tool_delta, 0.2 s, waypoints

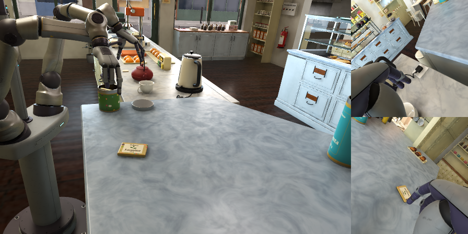R -218 330 918, 0 99 -11, 52 -9 -85, 56, tips 17 -2 137, 27 104 138, 6 37 99, -11 31 88. L -223 324 1380, 0 100 0, -100 0 -3, 106, tips 17 12 136, 28 -115 137, 6 -116 138, -18 -116 134. Camera 1473, 3 43 90, 100 -6 0

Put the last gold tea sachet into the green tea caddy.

R481579534502510534501t500500500i501500500m500500500r500500500 L501500500500500501500t500499501i500500500m500500500r500500500
